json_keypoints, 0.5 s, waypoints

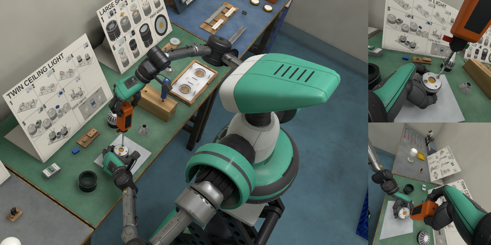R 436 84 265, 0 0 -100, 48 88 1, 35, tips 9 20 124, 25 68 125, 7 72 125, -10 43 56, -22 42 51. L 423 97 31, 11 -81 -58, -99 -13 -1, 47, tips 13 -17 124, 23 -77 125, 6 -79 125, -10 -43 56, -22 -42 51. Base. Camera -48 891 1384, 20 -61 -77, -84 -51 18
{"right": {"points": [435.7, 83.8, 384.7, 422.8, 60.4, 264.6, 449.4, 108.4, 264.9], "thumb": [8.6, 20.3, 123.6], "index": [25.0, 68.4, 124.5], "middle": [7.0, 72.0, 125.5], "ring": [-9.7, 43.1, 56.2], "little": [-22.0, 41.8, 50.9]}, "left": {"points": [409.0, 193.9, 100.6, 389.7, 92.6, 30.7, 455.9, 101.5, 31.3], "thumb": [12.8, -16.5, 123.6], "index": [22.9, -77.4, 125.2], "middle": [6.0, -79.2, 124.5], "ring": [-9.9, -42.7, 55.9], "little": [-22.0, -42.0, 50.9]}, "base": [0.0, 0.0, 0.000]}

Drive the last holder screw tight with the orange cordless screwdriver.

{"right": {"points": [437.4, 84.1, 379.5, 427.8, 67.2, 259.5, 447.1, 101.3, 259.5], "thumb": [26.5, 62.4, 107.0], "index": [20.9, 50.8, 118.6], "middle": [5.3, 50.5, 117.5], "ring": [-9.8, 42.6, 56.2], "little": [-21.6, 41.5, 50.6]}, "left": {"points": [410.0, 194.0, 99.1, 400.6, 93.6, 29.9, 447.6, 100.2, 30.3], "thumb": [18.4, -56.6, 110.6], "index": [20.7, -56.3, 120.1], "middle": [6.5, -60.4, 120.0], "ring": [-10.0, -42.9, 55.6], "little": [-21.6, -41.8, 51.2]}}
